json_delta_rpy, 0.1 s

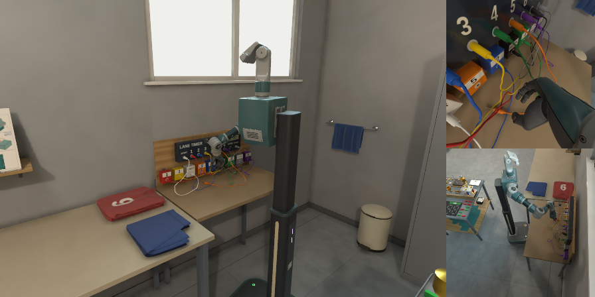R 540 -211 926, 31 22 -92, -7 -96 -26, 28, tips 15 25 124, 24 69 125, 6 68 125, -10 40 66, -21 39 60. Base. Camera -601 1145 1556, 59 -76 -26, -79 -61 0

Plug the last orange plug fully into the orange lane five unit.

{"arm": {"position": {"x": -6.0, "y": 4.3, "z": -7.8}, "rotation": {"roll": -3.1, "pitch": 1.0, "yaw": 1.8}, "grip": 0.29}}
